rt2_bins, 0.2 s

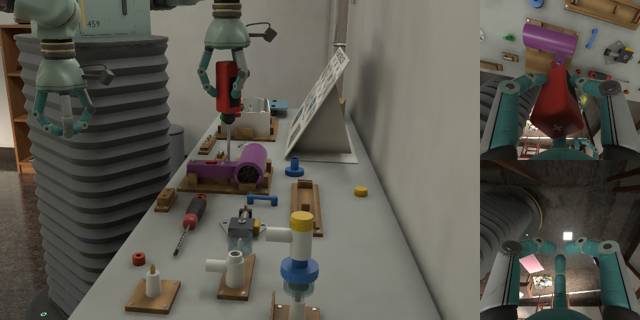R 403 -282 149, 0 0 -100, 16 -99 0, 13, tips 0 -15 133, 13 7 132, -13 8 133. L 538 21 220, 0 2 -100, 99 -15 0, 41, tips 0 26 145, 27 -16 145, -24 -15 145. Base. Camera 1286 -687 396, -67 67 -31, 70 71 1

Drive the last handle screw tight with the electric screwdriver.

0 128 128 128 128 128 128 231 128 128 128 128 128 128 128 128 128 129 128 129 128 127 125 208 128 128 128 128 128 128 128 128 128 128 128 128
